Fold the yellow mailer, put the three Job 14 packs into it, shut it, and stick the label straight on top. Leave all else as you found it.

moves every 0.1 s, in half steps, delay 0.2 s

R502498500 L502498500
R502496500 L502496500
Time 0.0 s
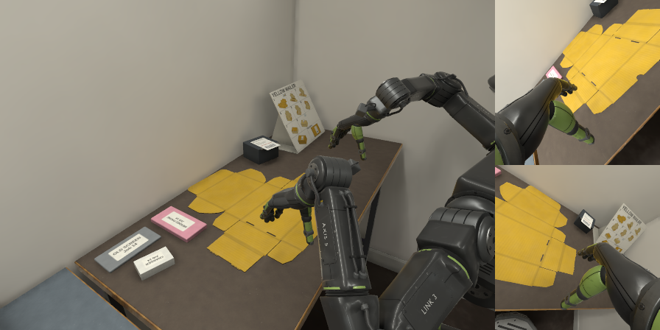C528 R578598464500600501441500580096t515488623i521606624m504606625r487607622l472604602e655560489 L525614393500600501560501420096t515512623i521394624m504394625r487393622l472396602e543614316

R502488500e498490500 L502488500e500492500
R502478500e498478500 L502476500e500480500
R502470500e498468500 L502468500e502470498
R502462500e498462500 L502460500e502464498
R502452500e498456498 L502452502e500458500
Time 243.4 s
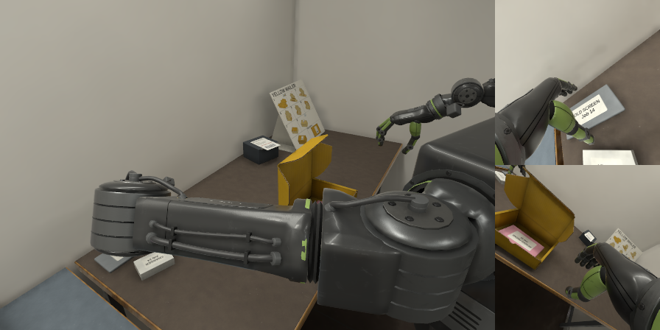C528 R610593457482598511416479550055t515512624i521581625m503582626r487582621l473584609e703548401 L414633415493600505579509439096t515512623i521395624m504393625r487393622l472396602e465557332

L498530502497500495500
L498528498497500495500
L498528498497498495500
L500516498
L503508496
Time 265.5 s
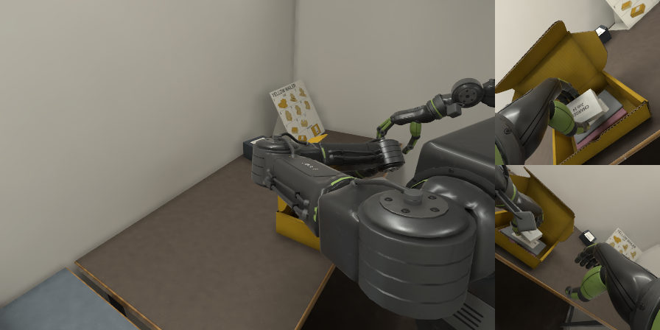C528 R610593457482598511416479550055t515512624i521581625m503582626r487582621l473584609e703548401 L556621438488599510574516434050t515489625i521424625m504424625r487424621l472428609e513568379

L489546504483486479500
L496532501492492486500
L498520498499498496500
L499514496
L498512498
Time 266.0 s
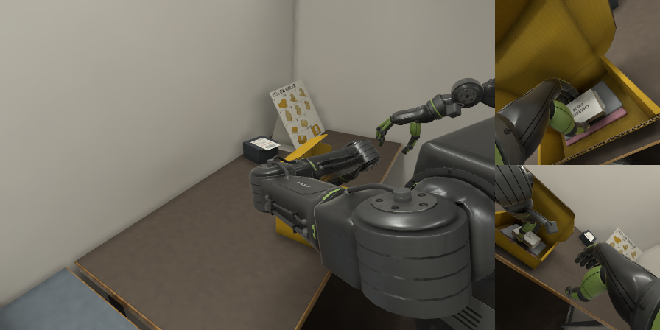C528 R610593457482598511416479550055t515512624i521581625m503582626r487582621l473584609e703548401 L554631439500600500580500440050t515489625i521424625m504424625r487424621l472428609e513577377

L498508498
hold
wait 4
L496496497
hold
hold
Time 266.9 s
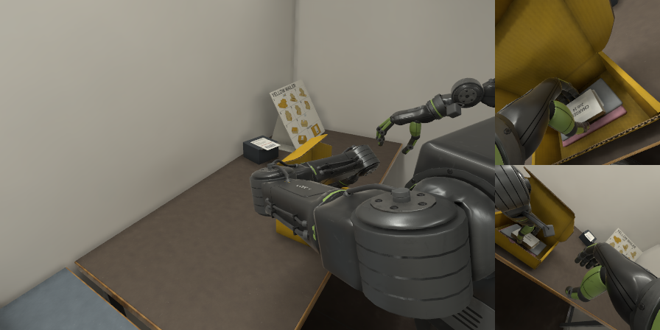C528 R610593457482598511416479550055t515512624i521581625m503582626r487582621l473584609e703548401 L554633439500600500580500440050t515489625i521424625m504424625r487424621l472428609e513578376

hold
L498500498
L498504498
L499504496
hold
hold
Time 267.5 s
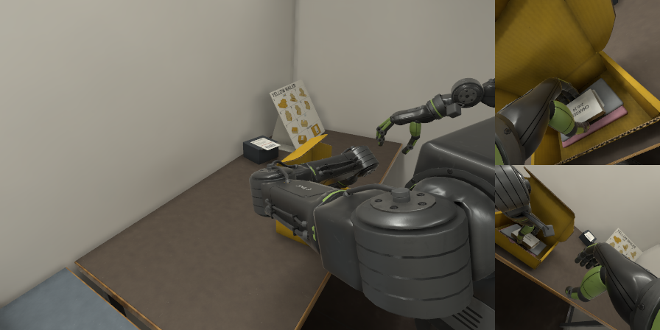C528 R610593457482598511416479550055t515512624i521581625m503582626r487582621l473584609e703548401 L554633439500600500580500440050t515489625i521424625m504424625r487424621l472428609e513578376

hold
L500500498t500490499i500505499m500503499r500501500
Lt500501500i500501500m500501500r500501500
Lt500502500i500498500m500498500r500498500l500498500
Lt500504500i500496500m500496500r500496500l500495500
Lt500509500i500487500m500487500r500487500l500486500
Li500488500l500483499
Lt500503500i500492500
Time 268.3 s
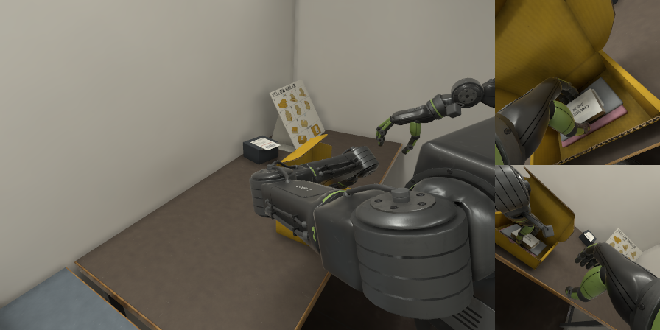C528 R610593457482598511416479550055t515512624i521581625m503582626r487582621l473584609e703548401 L554634439500600500580500440065t515496625i521415626m504415625r487415622l472418609e513578376

hold
Lt500497500
hold
L498492498
L496484499
L496478499
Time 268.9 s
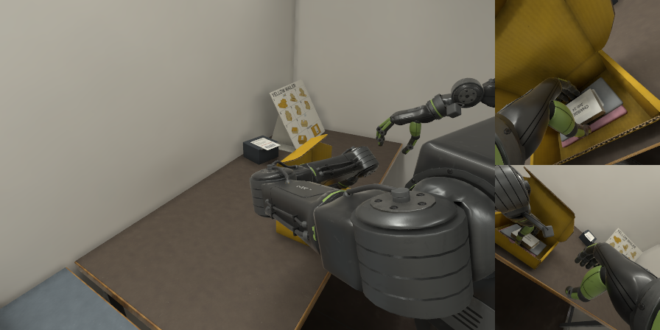C528 R610593457482598511416479550055t515512624i521581625m503582626r487582621l473584609e703548401 L554633439500600500580500440070t515496625i521411625m504410625r487410621l472409608e513578376

L496478499
L501464496503504505500e501478508
L508440491510510514500e500462512
L513436482514518515500
L517452471512526510500
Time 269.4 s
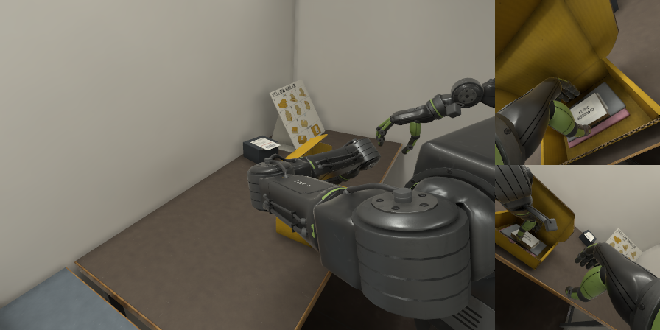C528 R610593457482598511416479550055t515512624i521581625m503582626r487582621l473584609e703548401 L554624439495600503578506437070t515496625i521411625m504410625r487410621l472409608e512573378

L514468464507530507500
L515474462505532505500
L513476464505532505500
L506480465505532505500
L500484465504532503500e460482483
